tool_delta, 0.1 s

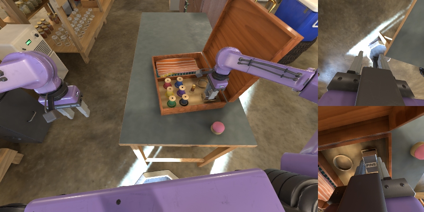R 256 524 410, 1 100 0, 14 0 -99, 35. L -294 420 237, 0 100 0, 99 0 14, 46. Base. Camera 583, 0 84 54, 100 0 0

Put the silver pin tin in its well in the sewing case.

R500500506500500500495 L500500500 B500500500
